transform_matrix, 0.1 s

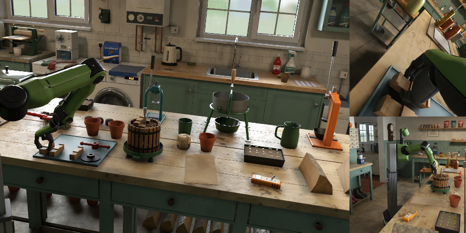R 421 -311 33, 12 -6 -99, 59 81 2, 20, tips 15 30 123, 23 65 125, 6 65 125, -10 40 60. Base. Camera -1205 -116 766, 83 -45 -33, -46 -89 7
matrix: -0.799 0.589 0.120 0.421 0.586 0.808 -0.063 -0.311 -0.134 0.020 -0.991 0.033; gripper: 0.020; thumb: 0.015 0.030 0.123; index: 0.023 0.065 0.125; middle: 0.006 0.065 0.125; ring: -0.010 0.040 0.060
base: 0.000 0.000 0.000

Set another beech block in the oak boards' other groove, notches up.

matrix: -0.816 0.568 0.102 0.422 0.571 0.821 -0.007 -0.311 -0.088 0.052 -0.995 0.038; gripper: 0.005; thumb: 0.017 0.053 0.115; index: 0.021 0.053 0.121; middle: 0.005 0.053 0.121; ring: -0.010 0.041 0.057
